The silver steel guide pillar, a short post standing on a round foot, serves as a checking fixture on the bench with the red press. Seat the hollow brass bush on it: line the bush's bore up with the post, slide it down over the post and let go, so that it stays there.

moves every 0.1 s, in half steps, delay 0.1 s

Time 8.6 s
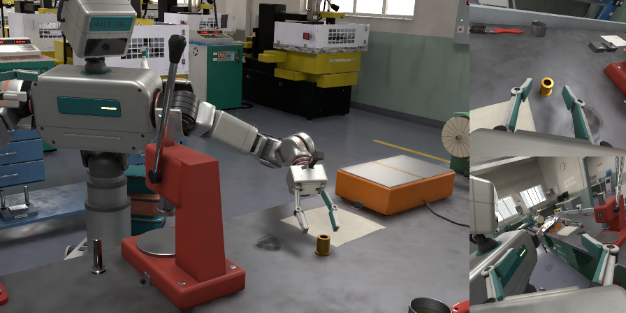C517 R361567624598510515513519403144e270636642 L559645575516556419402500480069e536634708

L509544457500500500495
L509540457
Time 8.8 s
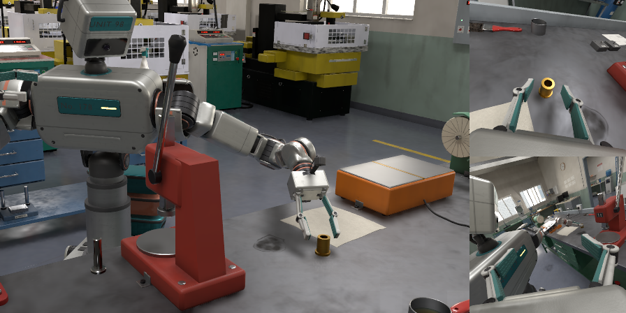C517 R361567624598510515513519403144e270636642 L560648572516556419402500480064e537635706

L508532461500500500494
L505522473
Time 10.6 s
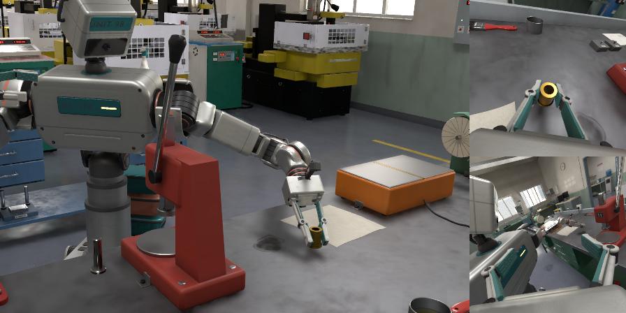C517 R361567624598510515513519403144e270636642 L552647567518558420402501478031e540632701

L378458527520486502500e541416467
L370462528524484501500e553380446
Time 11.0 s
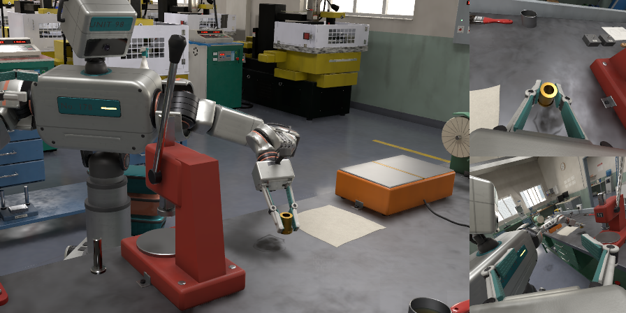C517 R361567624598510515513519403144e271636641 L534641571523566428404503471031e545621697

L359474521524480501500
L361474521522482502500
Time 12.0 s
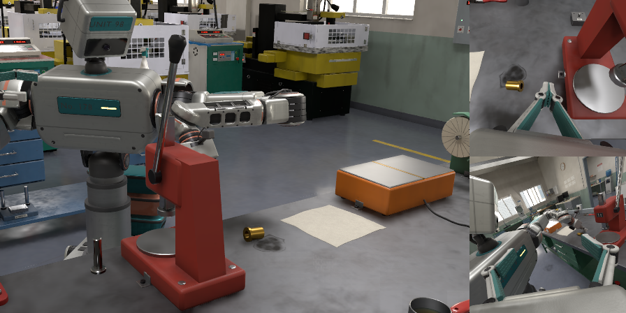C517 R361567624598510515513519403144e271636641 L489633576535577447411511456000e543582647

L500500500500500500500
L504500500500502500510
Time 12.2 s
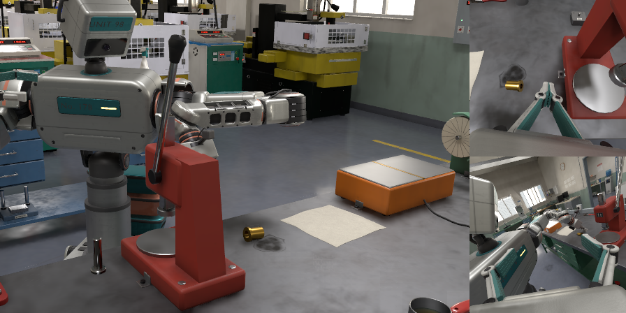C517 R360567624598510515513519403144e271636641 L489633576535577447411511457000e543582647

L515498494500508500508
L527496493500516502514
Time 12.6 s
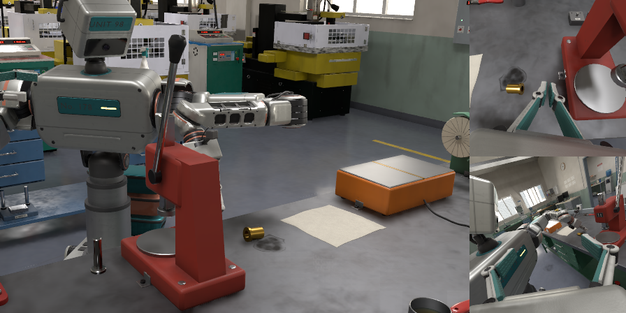C517 R361567624598510515513519403144e271636641 L493633575530578445407510464007e546587654

L547498511500542504500
L544500519498546504508
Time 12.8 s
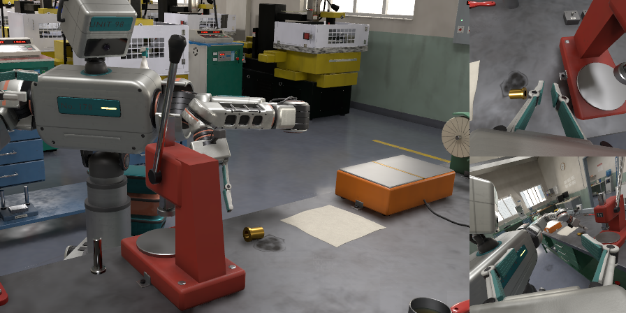C517 R361567624598510515513519403144e271636641 L496632576525578443405510471020e547590658

L539500526498548504500
L535500530498548504507e494592613
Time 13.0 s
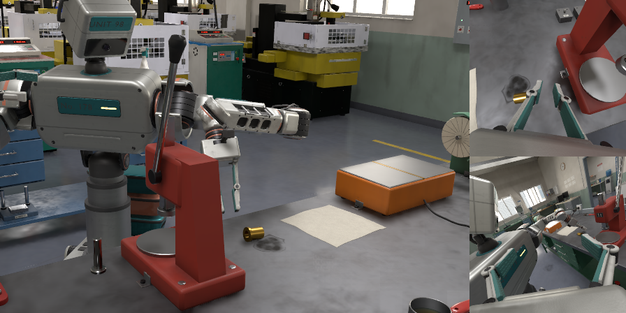C517 R361567624598510515513519403144e271636641 L501632578514578439401508488028e550602675

L531500527500548504500e491582602
L531500523500548504507e485572582
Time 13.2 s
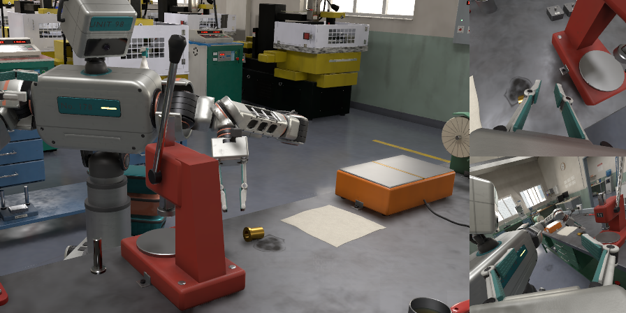C517 R361567624598510515513519403144e271636641 L503632580504578438400507502034e549609684

L530502521500548504500
L532502519500548504507
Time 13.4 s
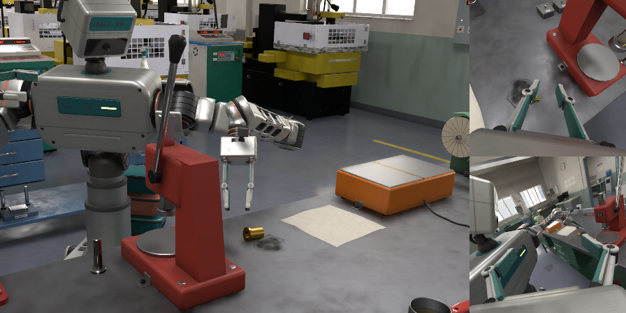C517 R361567624598510515513519403144e271636642 L506632582495579438401506516041e548614690

L532502517500550504500
L532500517498550504507
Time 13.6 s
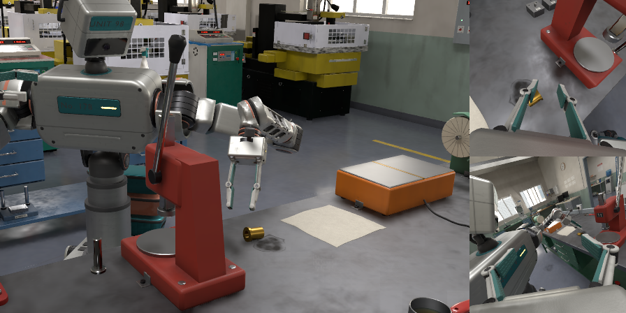C517 R361567624598510515513519403144e271636642 L509633584485579440405505530048e547617694

L532502517498550504500e492514521
L534502516498548504507
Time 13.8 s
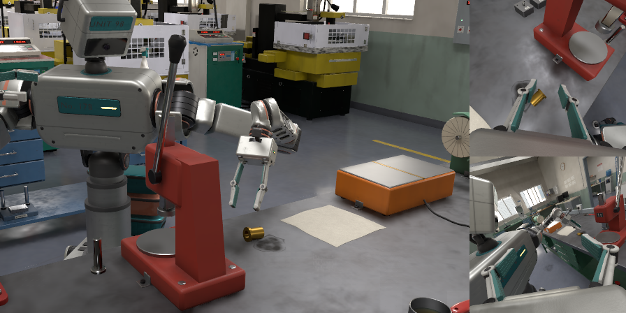C517 R361567624598510515513519403144e271636642 L511633585478578442409504540055e546617695

L536502514500548502500
L538504516500548502508
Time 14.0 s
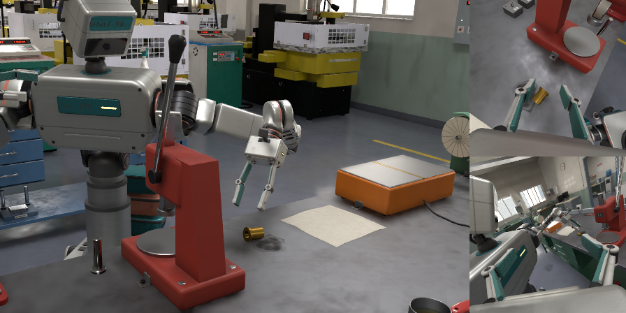C517 R361567624598510515513519403144e271636642 L513633586469578445415503553062e546618697

L540504518500548502500e507480489
L542508518500548504507e508478485
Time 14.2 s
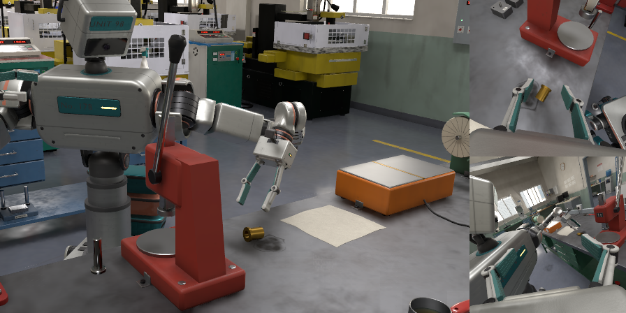C517 R361567624598510515513519403144e271636642 L517633588461578451423502564069e546617697

L544512517500546504500e510474479
L544518517500542502500
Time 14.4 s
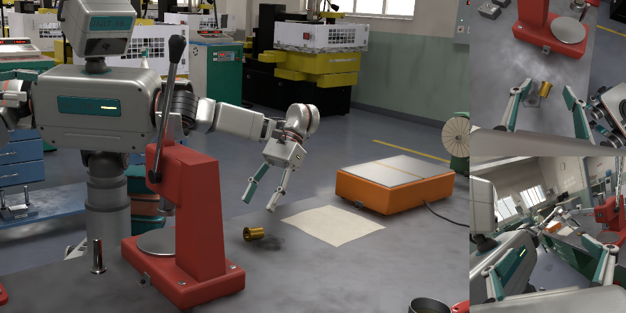C517 R361567624598510515513519403144e271636642 L520634589453577457433501574076e547615696

L540524516500534502500
L534532513500524500500
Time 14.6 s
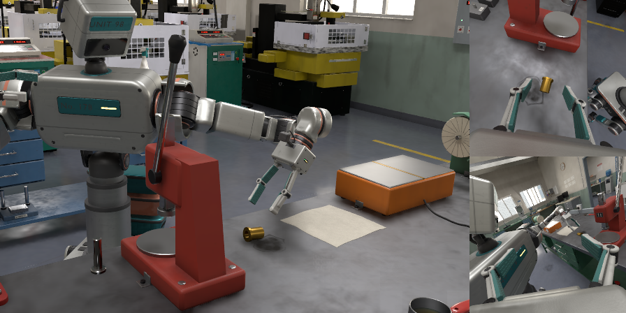C517 R361567624598510514512519403144e271636641 L524635591448577463443500582076e548613694

L519534506
L506530499
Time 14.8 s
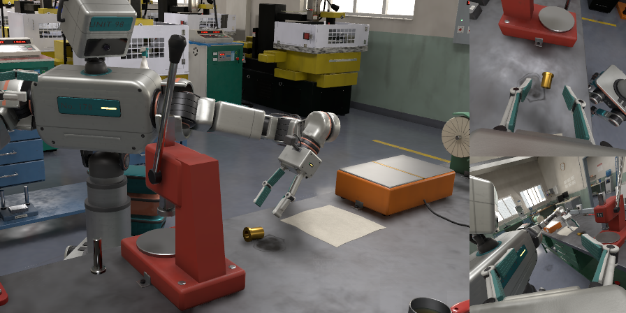C517 R361567624598510514512519403144e271636641 L527638592445576466448500586076e548611693

L500518498
L500508500500500500500
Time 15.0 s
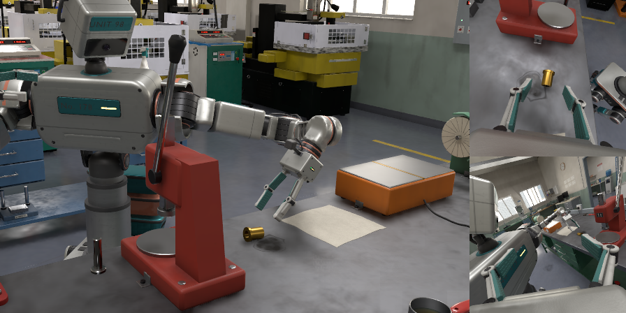C517 R361567624598510515513519403144e271636641 L527640591445576467449500586076e548611693

L500504500
L500502500
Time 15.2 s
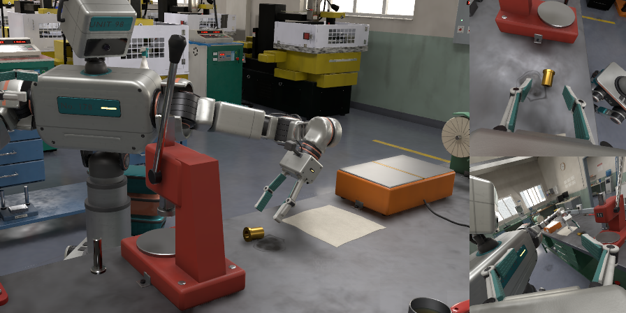C517 R361567624598510515513519403144e271636641 L527641591445576467449500586076e548611693

hold
L500500500500500500497
L496512496
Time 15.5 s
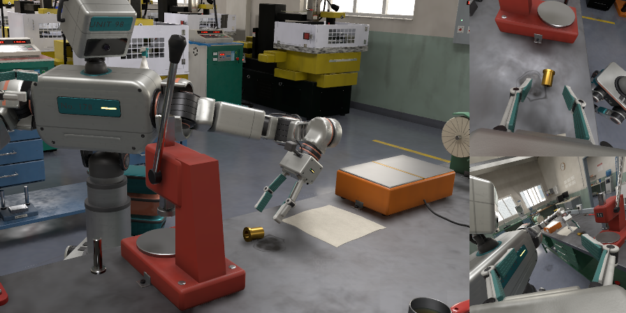C517 R361567624598510515513519403144e271636641 L527641591444576467449500586076e548611693

L487530493500500500491e498512498
L479546488e498514496
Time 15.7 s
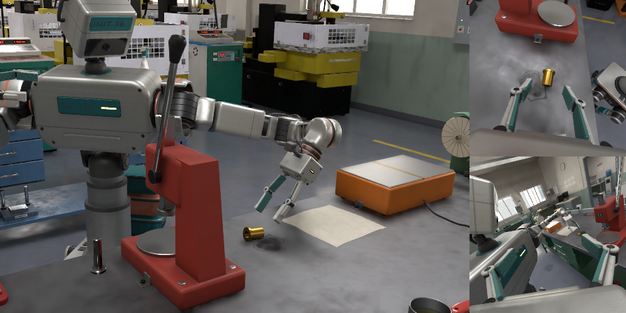C517 R361567624598510515513519403144e271636641 L527642591444576467449500586069e548611693

L470556483500500500495e497516492
L468552481e497514494
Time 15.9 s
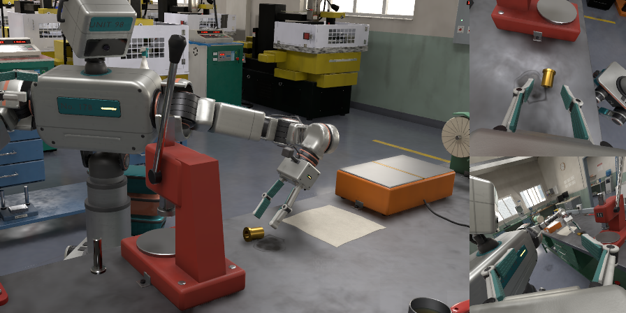C517 R361567624598510515513519403144e271636641 L524648590444577468450500586062e548613693

L470546483500500500494
L479534488
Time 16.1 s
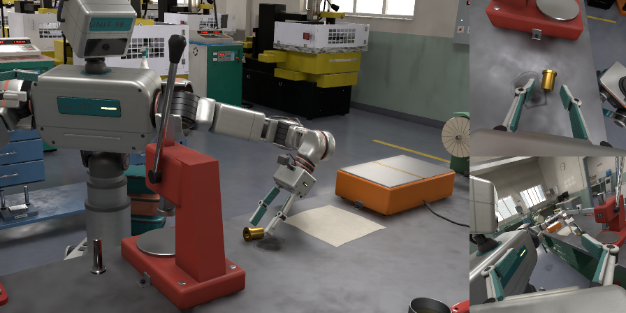C517 R361567624598510515513519403144e271636641 L522651589444577468450500586059e548613693

L485522492
hold
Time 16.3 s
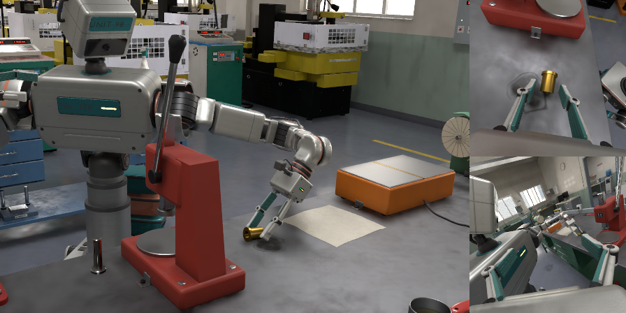C517 R361567624598510515513519403144e271636641 L520654587444577468450500586056e548614692

hold
hold
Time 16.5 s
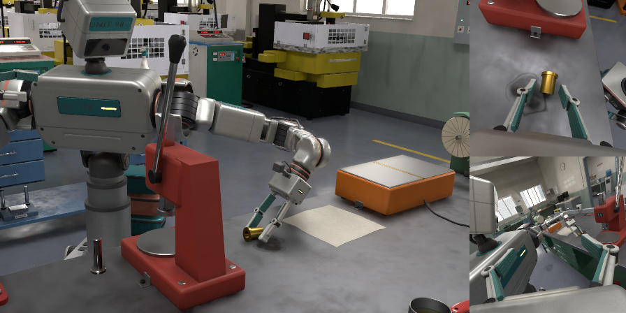C517 R361567624598510515513519403144e271636641 L520655587444577468450500586056e548614692

L500502500500498500460
L500500500500498500460
L500500500500500500460
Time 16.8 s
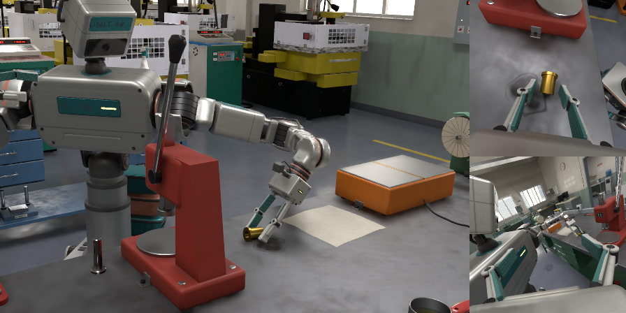C517 R361567624598510515513519403144e271636641 L520655587444577468449500586056e548614692

L500500500500500500460
hold
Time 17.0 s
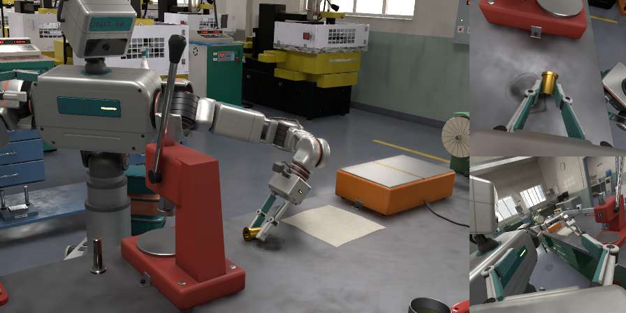C517 R361567624598510515513519403144e271636641 L519655587445577467449500586032e548614692

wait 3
L498486498
L494468499
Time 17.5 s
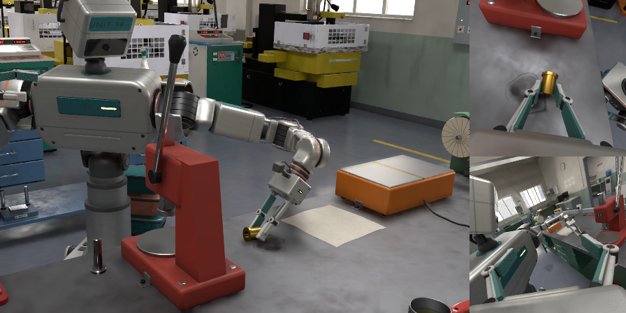C517 R361567624598510515513519403144e271636641 L519655587445577467449500586032e548614692

L482446498e501496494
L466434500
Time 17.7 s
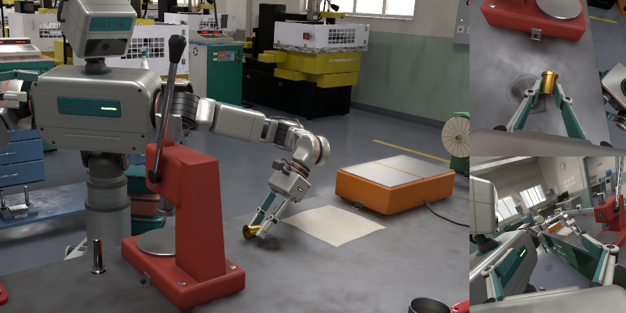C517 R361567624598510515513519403144e271636641 L519652587445577467449500586032e548614692

L439424496500502498500
L417426497500504496500
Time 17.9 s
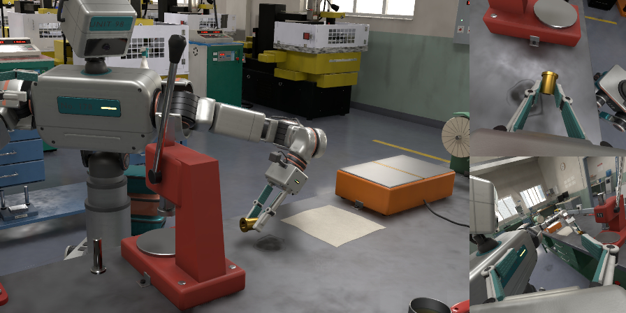C517 R361567624598510515513519403144e271636641 L516646587445577467449500586032e548613691

L399434495497512486500e506480463
L395446497493520477500e507472449
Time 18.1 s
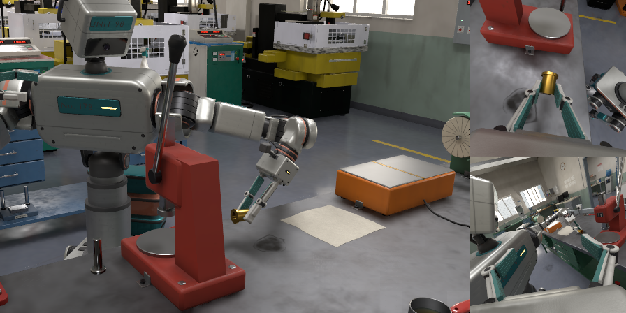C517 R361567624598510515513519403144e271636642 L509640586446578468450501587032e548612689

L399458497493528469500
L407470498492530467500
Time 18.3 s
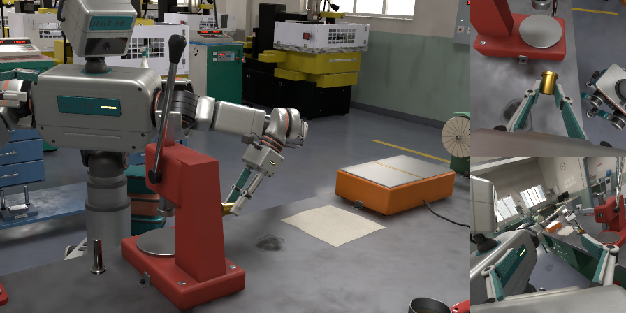C517 R361567624598510515513519403144e271636642 L500635586450581469456506589032e549610686

L415476497492530467500
L421480498492530465500
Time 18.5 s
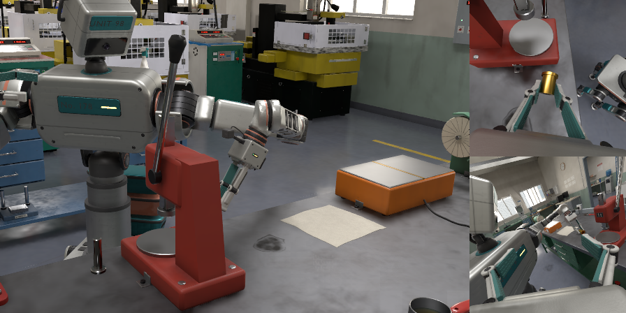C517 R361567624598510515513519403144e271636642 L492633586456586472465512593032e550605680

L426482500492530465500
L427484498492530465500
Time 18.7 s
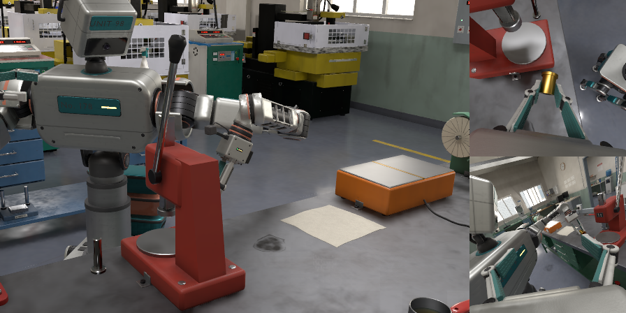C517 R361567624598510515513519403144e271636642 L484631586465590474477519596032e550597671

L431486497492528467500
L435486497492528467500
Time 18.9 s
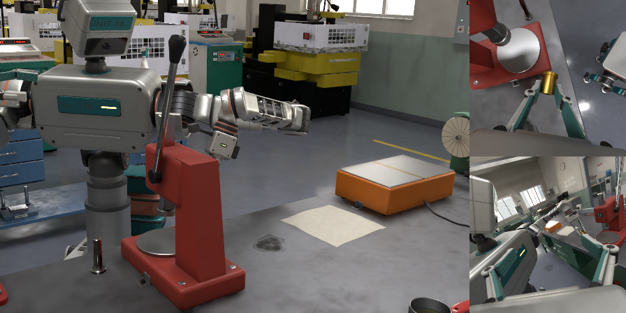C517 R361567624598510515513519403144e271636642 L479630585471592474485522596032e549595667

L437486497492530465500
L437486497492530465500
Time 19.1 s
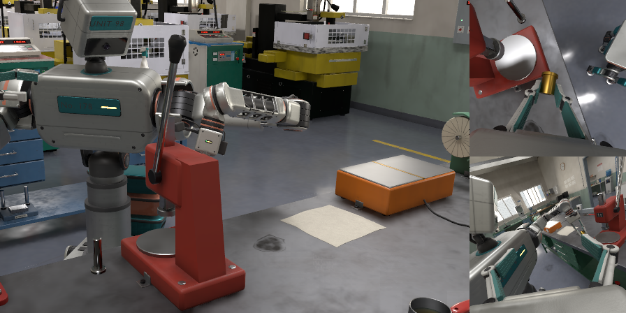C517 R361567624598510515513519403144e271636642 L474629585478594475495525597032e548590660

L437488497492530465500
L439488496492530465500
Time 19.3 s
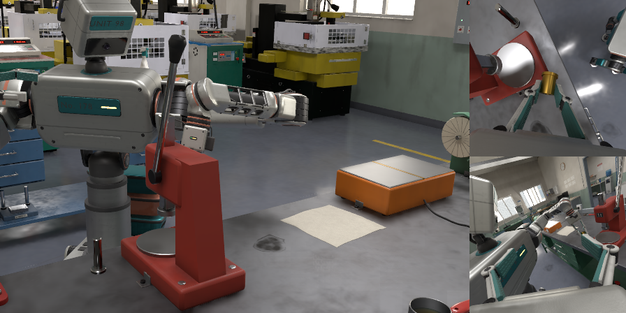C517 R361567624598510515513519403144e271636642 L469628585486596474507527596032e545584653

L441488494492530465500
L441488492492530465500e435424416
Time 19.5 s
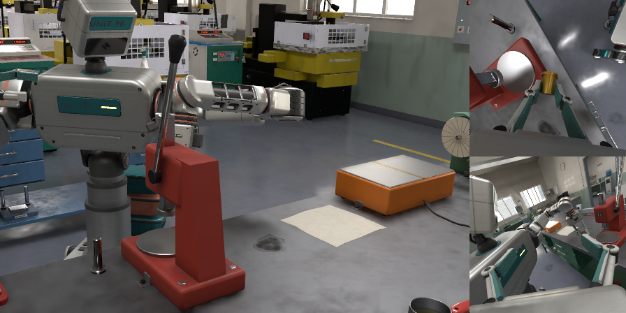C517 R361567624598510515513519403144e271636642 L462627584496596472521528594032e539576641

L441488490492528465500
L442486488490528465500
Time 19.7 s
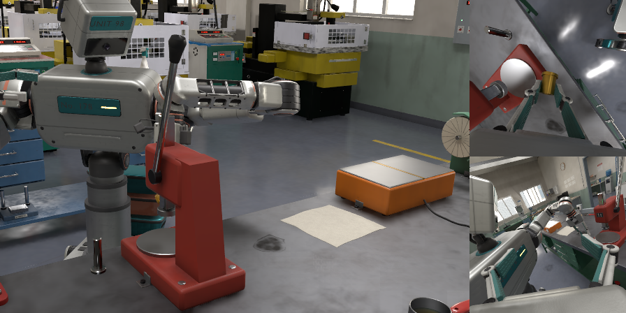C517 R361567624598510515513519403144e271636642 L457626584504595470532527591032e533569634

L444486484490528465500
L444486482492530465500
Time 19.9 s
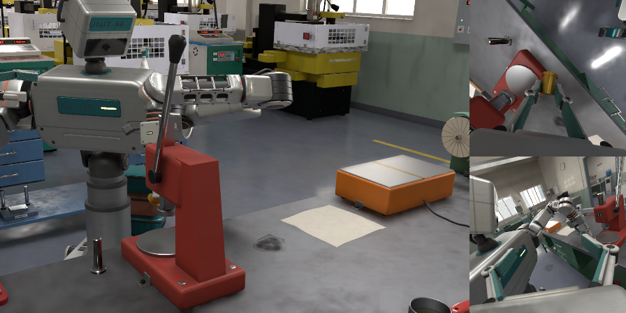C517 R361567624598510515513519403144e271636641 L452625583511594467542526587032e526563628

L443488476492530465500
L445488472492530465500
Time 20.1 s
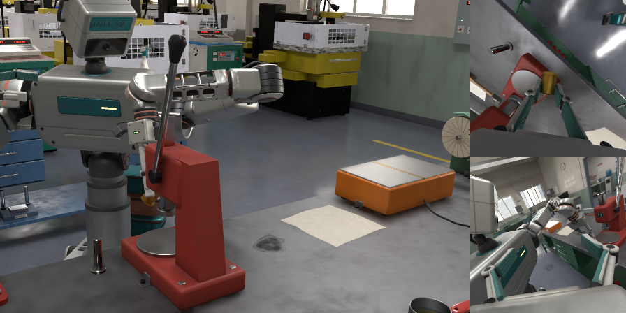C517 R361567624598510515513519403144e271636641 L449624581516592465549523584032e522560625

L446488468492530465500
L450488461492530465500
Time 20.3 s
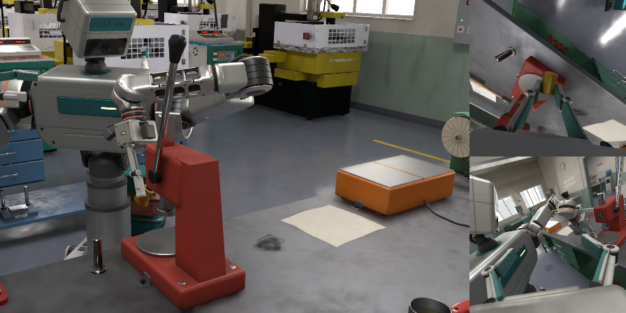C517 R361567624598510515513519403144e271636641 L443623578524588460561518577032e509552618

L451490455490528465500
L452494451490528465500
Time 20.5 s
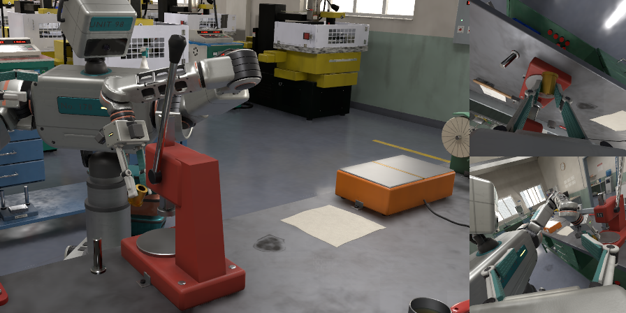C517 R361567624598510515513519403144e271636641 L439623574530585456569513571032e501548615

L456494444490530463500
L457496440492530463500
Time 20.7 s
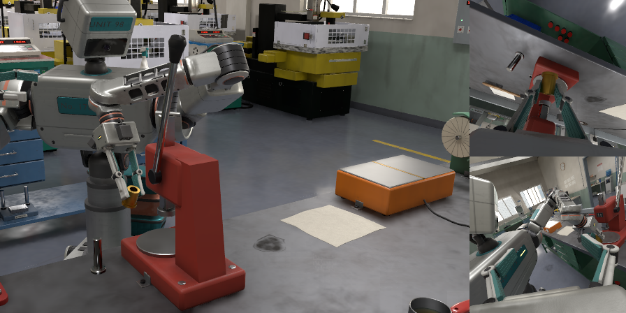C517 R361567624598510515513519403144e271636641 L435622570535580451576507565032e492545612

L459498434492530463500
L458500430492528465500
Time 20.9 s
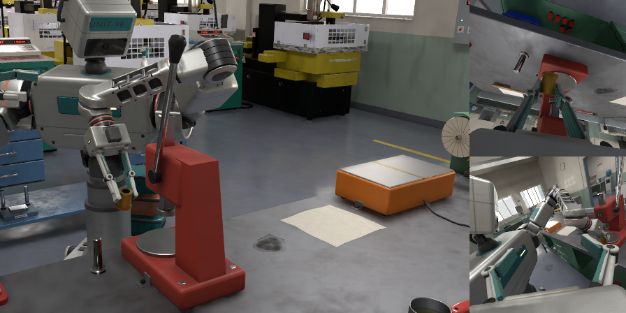C517 R361567624598510515513519403144e271636641 L432622564539575446581500558032e484542611

L458502424492528465500
L457504416492528465500
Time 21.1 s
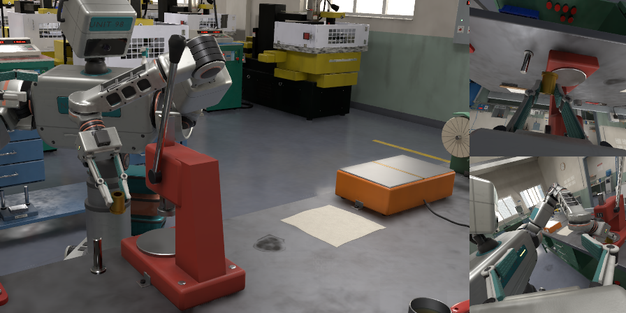C517 R361567624598510515513519403144e271636641 L429622560541571442584494553032e480541610

L458510412492528465500
L460514410493524469500
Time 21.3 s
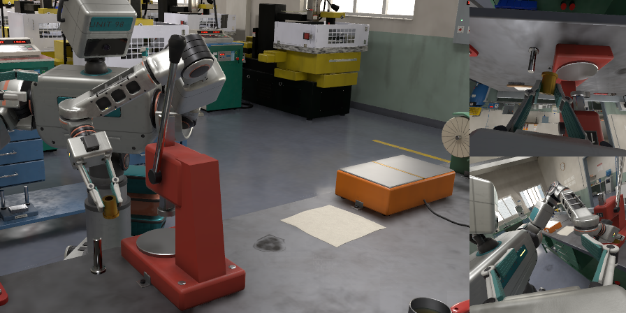C517 R361567624598510515513519403144e271636641 L424623551544563437588484545032e468541608

L465518419494518479500
L473520435
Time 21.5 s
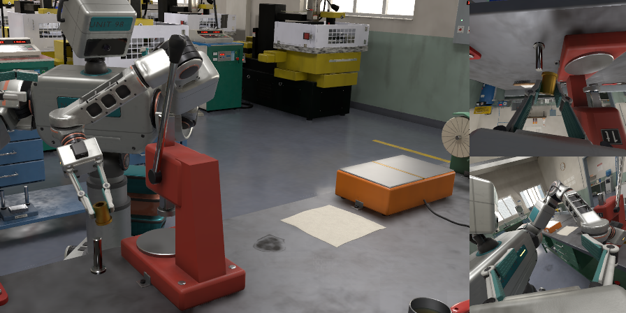C517 R361567624598510515513519403144e271636641 L421625543545559433589477540032e462543606

L483520456
L491520473
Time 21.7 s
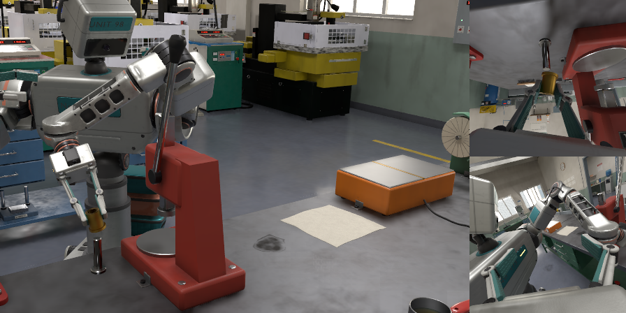C517 R361567624598510515513519403144e271636641 L420626540545558432589476539032e460544605

hold
L498506496
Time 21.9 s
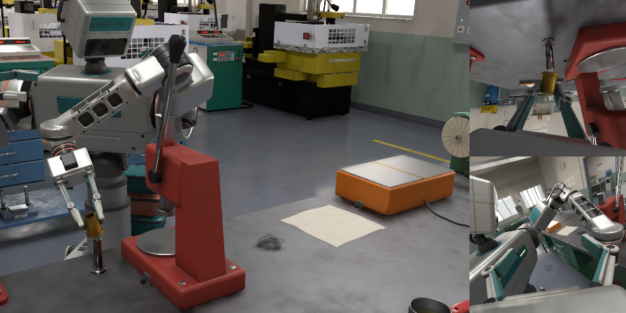C517 R361567624598510515512519403144e271636641 L419628537545557432589476539032e459546604

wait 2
L500502500
L502506500
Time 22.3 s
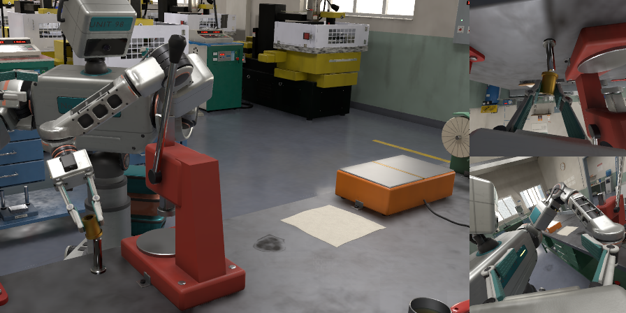C517 R361567624598510515513519403144e271636641 L419628537545557431589476539032e458547604

L504510498
L504510498
